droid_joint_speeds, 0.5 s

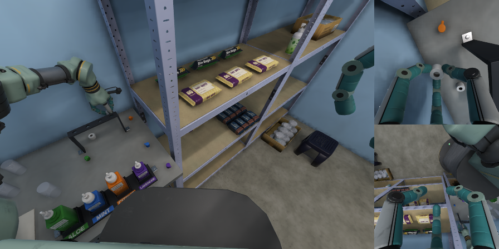R joints -29 130 89 124 -79 131 119, 228 -219 1315, 0 0 -100, -8 100 0, 45, tips 0 -31 147, 26 15 146, -26 15 146. L joints 96 44 -118 64 -99 75 -135, 615 412 929, 12 2 -99, -65 -75 -9, 23, tips 0 20 146, 17 -9 145, -17 -10 146. Torso joints 412. Base. Camera 103 4 1444, 65 2 -76, 4 -100 0

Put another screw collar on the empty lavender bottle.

[0.00, 0.00, 0.00, 0.00, 0.00, 0.00, 0.00, 0.68, 0.000, 0.000, 0.000, 0.000, 0.000, 0.000, 0.000, 0.000, 0.000, 0.37, 0.12, -0.04, 0.46, -0.12, 0.28, 0.48, 0.94, 0.000, 0.000, 0.000, 0.000, 0.000, 0.000, 0.000, 0.000, 0.000, 0.000, 0.000, 0.000, 0.000]
